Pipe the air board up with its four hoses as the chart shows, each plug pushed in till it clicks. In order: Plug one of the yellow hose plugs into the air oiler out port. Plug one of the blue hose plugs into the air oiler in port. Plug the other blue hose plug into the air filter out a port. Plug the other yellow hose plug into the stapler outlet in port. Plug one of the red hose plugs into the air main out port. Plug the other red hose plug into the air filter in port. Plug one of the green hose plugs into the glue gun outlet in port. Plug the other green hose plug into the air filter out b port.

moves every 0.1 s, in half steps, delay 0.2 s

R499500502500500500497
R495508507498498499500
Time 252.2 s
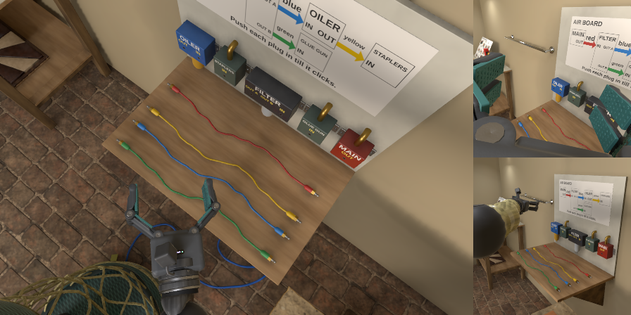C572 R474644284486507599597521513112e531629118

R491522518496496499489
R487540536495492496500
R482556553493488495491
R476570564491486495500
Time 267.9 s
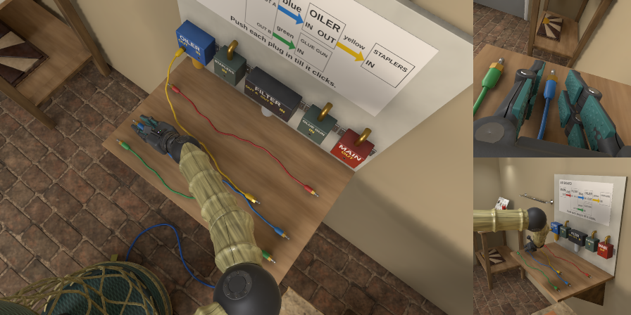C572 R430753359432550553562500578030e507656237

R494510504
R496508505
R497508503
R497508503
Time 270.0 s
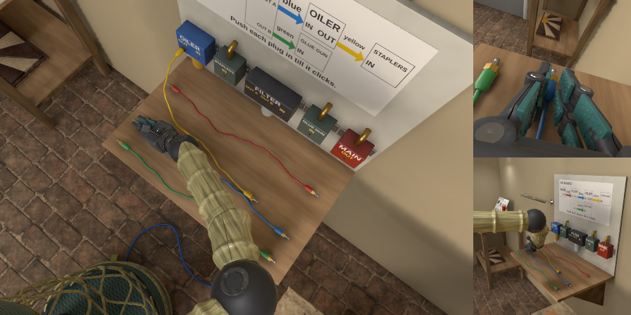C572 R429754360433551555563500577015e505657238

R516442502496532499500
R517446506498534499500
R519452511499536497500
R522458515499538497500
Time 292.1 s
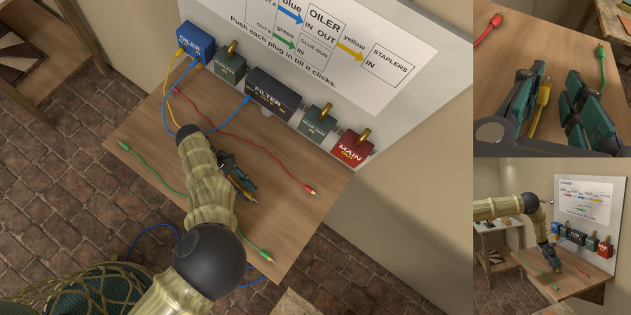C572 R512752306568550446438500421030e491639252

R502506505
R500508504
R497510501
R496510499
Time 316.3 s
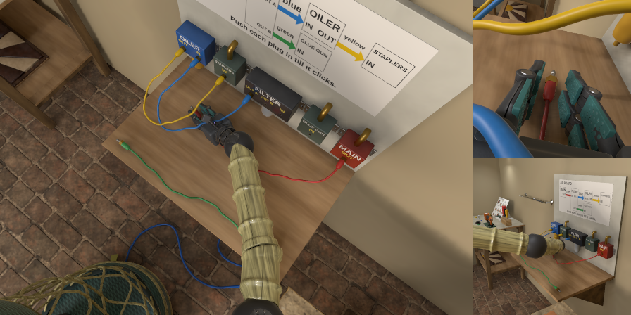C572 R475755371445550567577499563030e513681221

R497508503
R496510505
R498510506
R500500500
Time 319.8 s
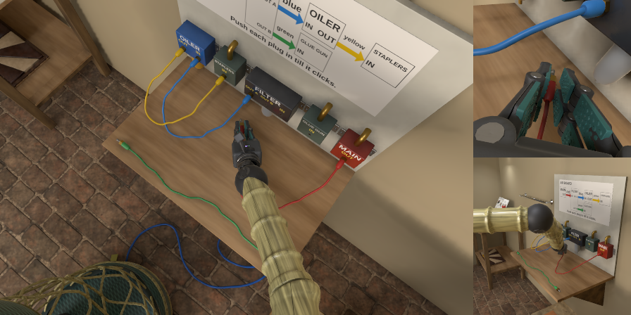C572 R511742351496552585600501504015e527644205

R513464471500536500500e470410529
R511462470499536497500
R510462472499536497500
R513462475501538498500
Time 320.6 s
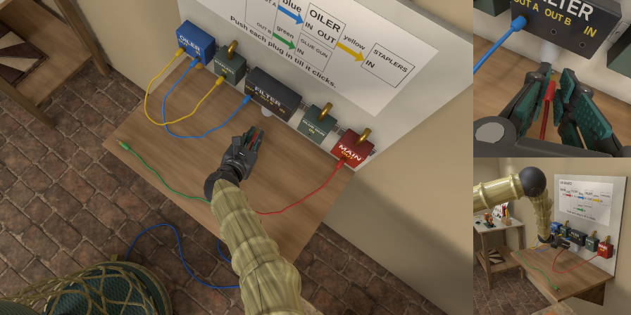C572 R519725339542550576587500452015e516610214

R534484534503516497500
R524496532501508498500
R514500520
hold
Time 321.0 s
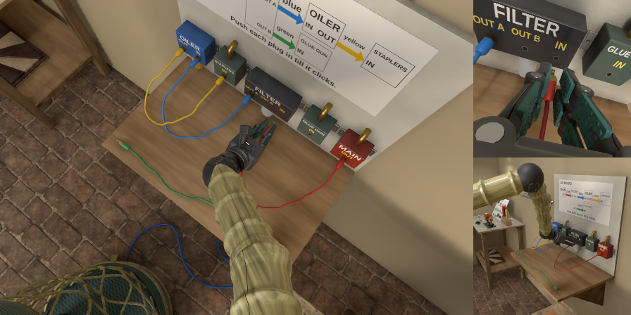C572 R526721343554548569578500438015e511607220

hold
hold
hold
hold
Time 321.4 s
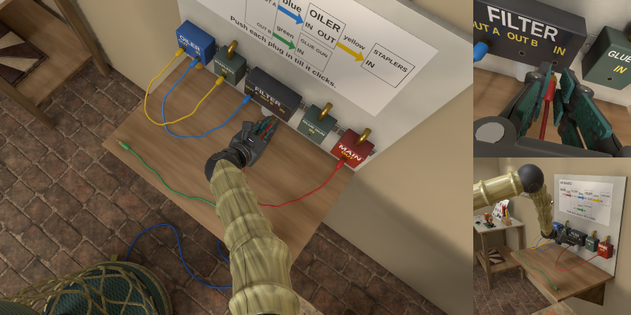C572 R527721345555548568578500437015e510608222

hold
R497498501
hold
hold
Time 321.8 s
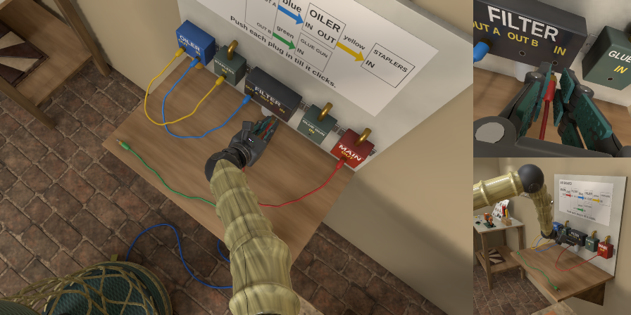C572 R527721345555548569578500438015e510608222

hold
R504498501
R508496503500498500500
R509496505
R508496507
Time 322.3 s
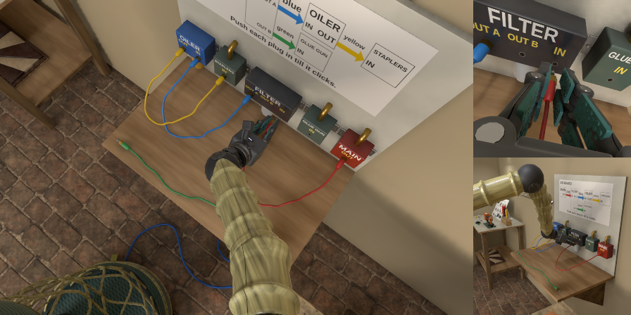C572 R528721345555548569578500438015e510608222

R509498510
R510498512
R510498514
R509500516
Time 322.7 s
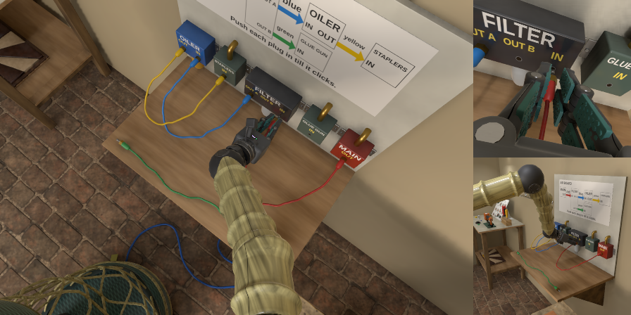C572 R530720347554548569579500438015e510608222

R513498518
R516498519e494504511
R518500520e494504511
R521498523
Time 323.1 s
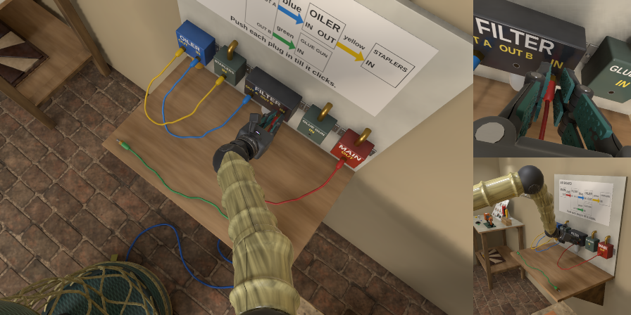C572 R532720350554549569579500438015e510609224

hold
R514498514
hold
hold
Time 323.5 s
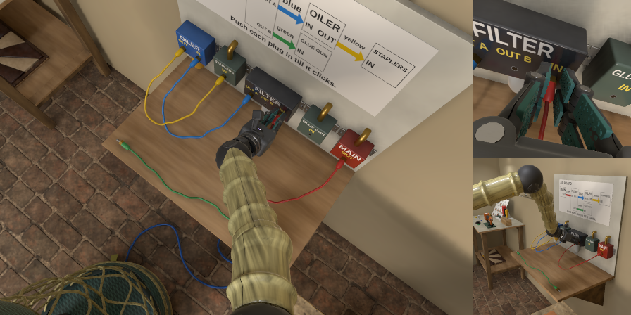C572 R533720351553550568579500439015e508609225

R507498505
R500498496
R498498495
hold
hold
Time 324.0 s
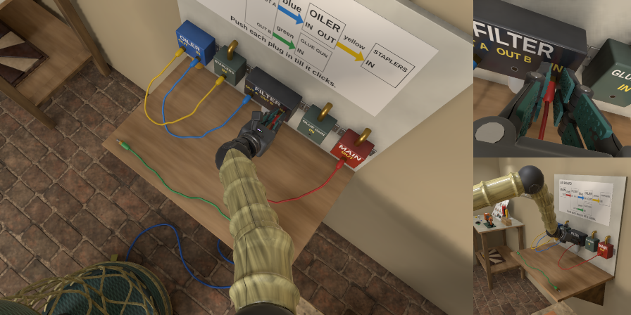C572 R533720351554548569579500439015e509609225

R498498499
hold
hold
hold
R500498500
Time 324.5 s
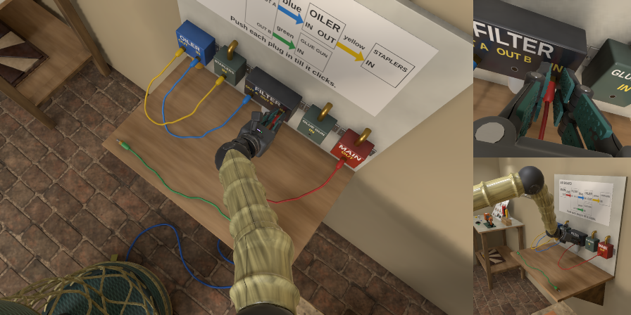C572 R533720351554548569579500438015e509610225

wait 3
R498500499500500500515
hold
hold
R500500500
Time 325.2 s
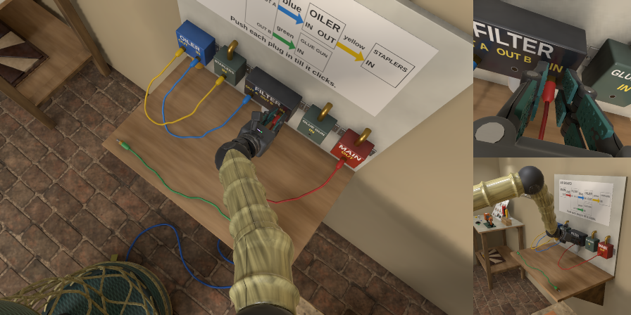C572 R533720351554548569579500438030e509610225

R499498497
R491488484499504502500
R484480468497510503500
R480478450495520502500
R479482435494526504500
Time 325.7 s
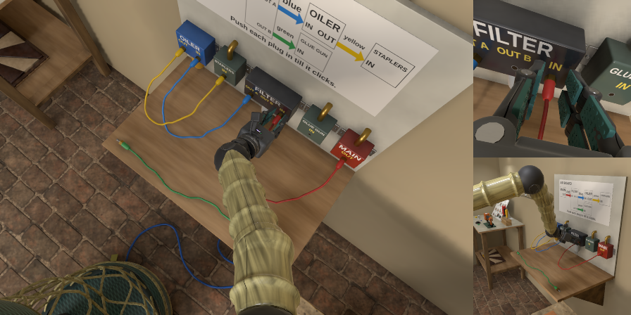C572 R532720350554549568578500437030e509608224

R478492426496532505500e482458497
R481500418497536503500
R483506419497538501500
R485512420497540503500
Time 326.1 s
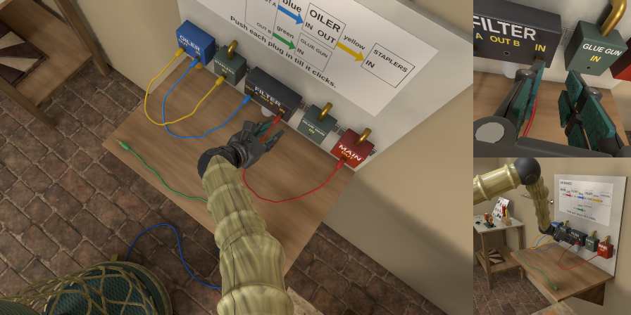C572 R527716336564552556566501425030e506599222

R486516422497538501500
R486516422497538501500e491500512
R486518422497538501500
R486520422498540499500
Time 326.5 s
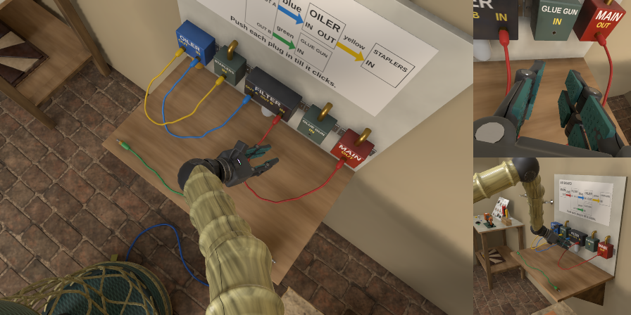C572 R524718319576554536543501409030e505597222

R489524421498540499500
R490524424500538500500
R492526424500538500500
R491528426498540499500
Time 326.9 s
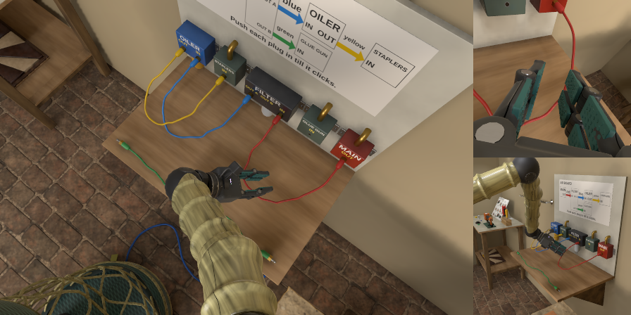C572 R521722302583555513516500401030e505599224

R492530429498540499500
R493534431498538499500
R497538433499538497500
R498542435499538497500e513544505
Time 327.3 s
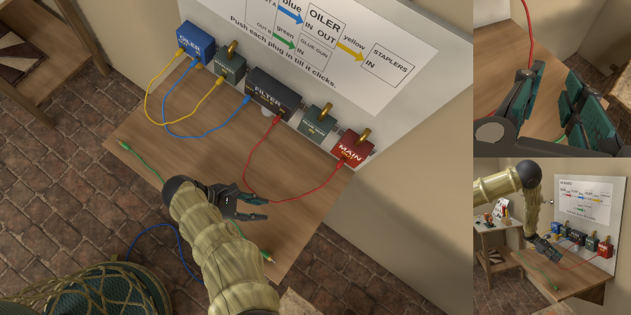C572 R519728286583555490488500401030e508605224

R501546439499538497500e513546505
R504552444499538497500
R509554452497534497500
R511554459497530497500
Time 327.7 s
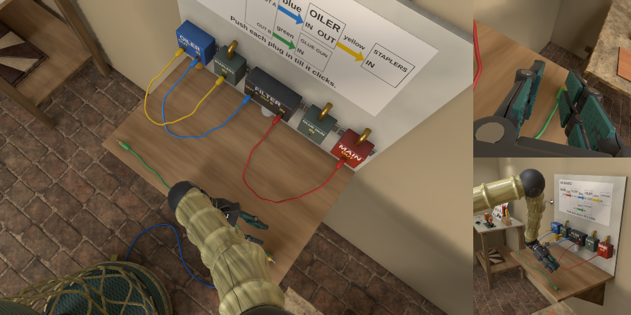C572 R518737271578553467461500408030e511614224

R510544474497524497500
R507532486497516497500
R504516495
hold
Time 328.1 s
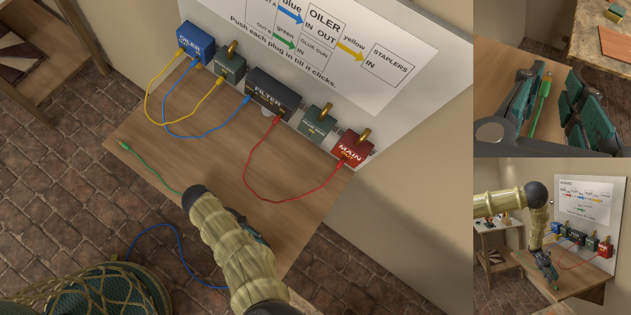C572 R520749263570551449441500419030e514625225

hold
hold
hold
hold
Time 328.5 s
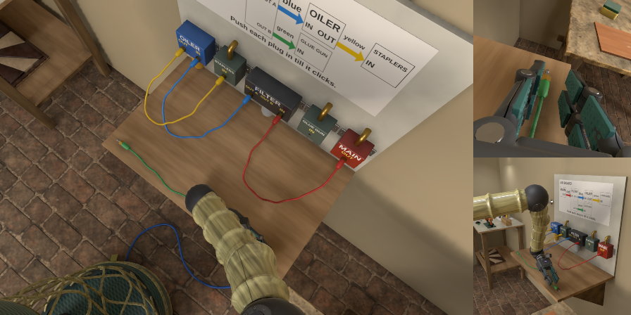C572 R521751262569550447439500421030e514628225

R502502501
R504506501
R508508503
R508508503
R506508502
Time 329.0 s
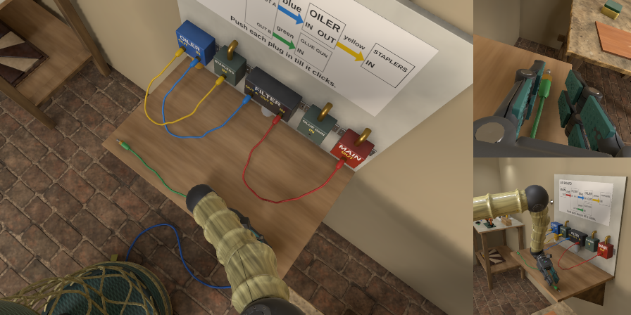C572 R522752262569550447439500421030e514628225

R506508502
R504508500
R503508497
R504508495
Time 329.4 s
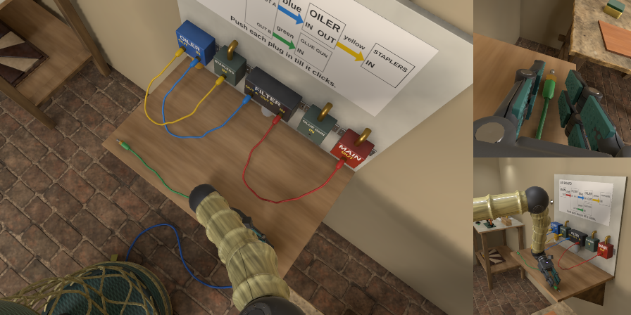C572 R523753263568550447439500421030e514630226

R503508497
R503508497
R503508497
R504508495
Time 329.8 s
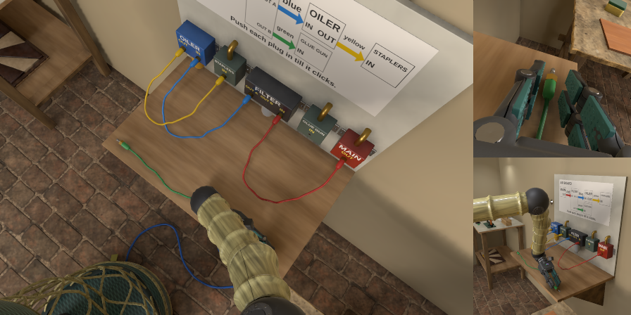C572 R524756262569550447439500421030e515631225

R504508495
R500500500
hold
hold
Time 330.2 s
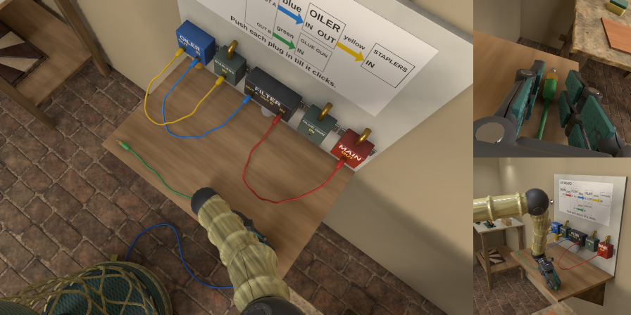C572 R524756261569550447439500421030e515632225

hold
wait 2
R503498499
R503498499500500500470
hold
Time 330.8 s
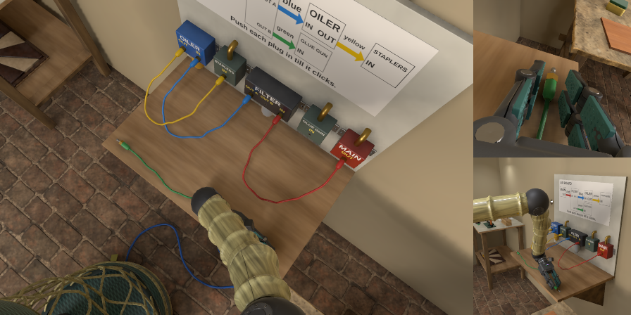C572 R524756261569550447439500421030e515632225

hold
hold
R499496502
R495486507502494501500
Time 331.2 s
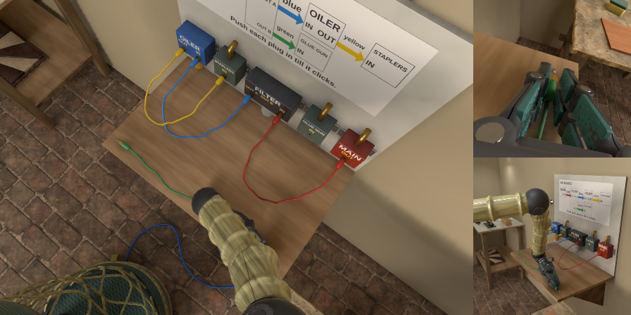C572 R525756261569550447439500421015e515632225

R489474513501488503500
R485460522501480503500
R486454531503474503500
R492454540503470503500
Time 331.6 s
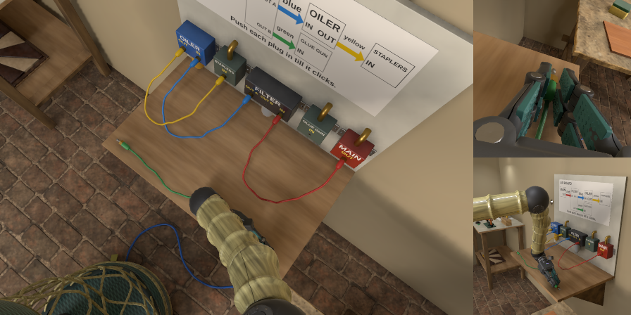C572 R524753263570551451443500418015e514628225

R499456542501466503500
R505460544499464502500
R508462548499462502500
R510466548501462503500
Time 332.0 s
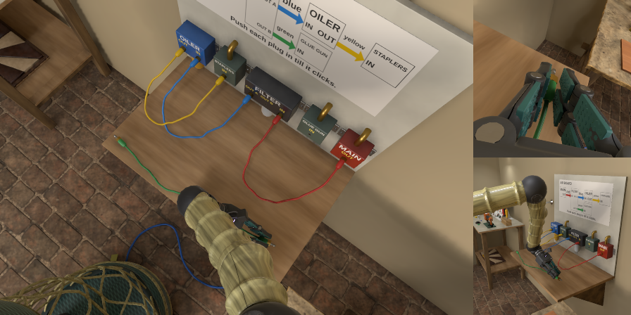C572 R522743271579553468463500407015e512617225

R512470547502464501500
R514472548500464500500
R518474549500462500500
R518476549502462501500
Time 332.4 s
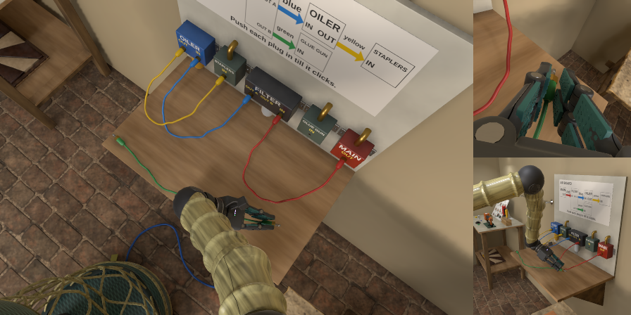C572 R525736281584554491489500401015e510608223

R518478549502462501500
R521478548500462500500
R522480549500464500500e501476481
R523480553502464501500
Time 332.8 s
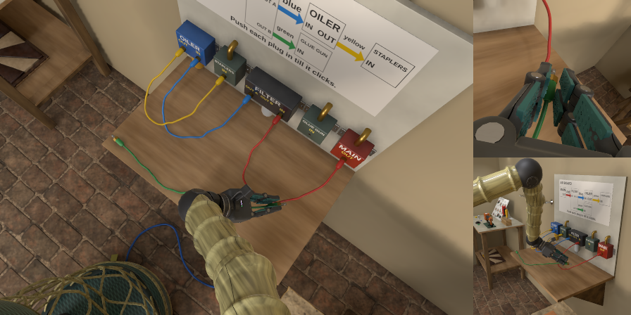C572 R529730293583554515518500402015e510602219

R523480553502462501500
R525482552500462500500
R527482555500462500500
R527480559503462499500e513498475
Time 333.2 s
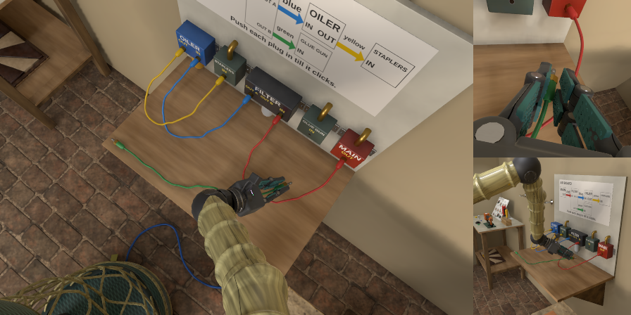C572 R534726304576554537544500410015e510598215

R530482562503462499500e515504476
R532486563503466499500e518514479
R535490560503470499500e521526484
R531496550504480500500e516526491
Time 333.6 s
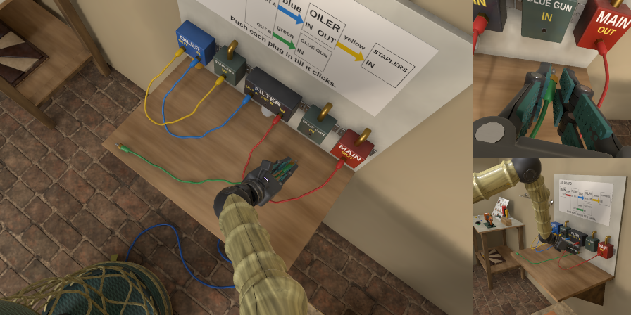C572 R540722317563553557567499426015e513597210

R523502536504490500500
R512502519503496499500
hold
hold
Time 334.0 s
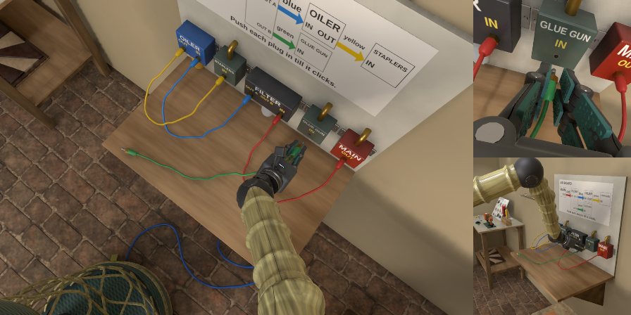C572 R546721327554551567578500437015e516602209

hold
R504498506
R509496510
R511494510497500501500
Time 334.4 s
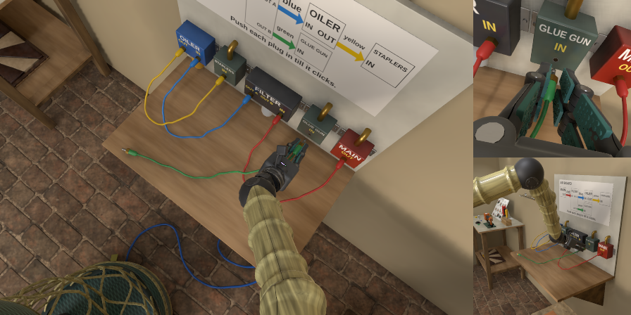C572 R547721328554551567578500437015e516603209

R511496510
R510498512
R510498512
R510498514
